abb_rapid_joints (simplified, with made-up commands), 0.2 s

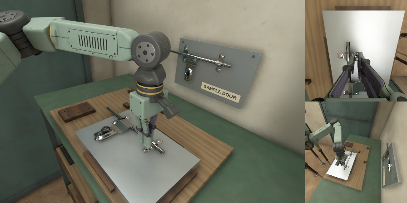R joints -59 109 82 117 69 88 26, 644 -21 88, 0 0 -100, -100 -8 0, 7. Torso joints 590. Camera 423 -295 406, 56 66 -49, 78 -62 6
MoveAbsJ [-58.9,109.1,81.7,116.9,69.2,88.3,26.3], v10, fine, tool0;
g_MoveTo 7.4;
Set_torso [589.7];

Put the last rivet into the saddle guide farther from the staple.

MoveAbsJ [-58.8,108.9,82.2,117.1,69.6,88.0,26.2], v20, fine, tool0;
g_MoveTo 0.3;
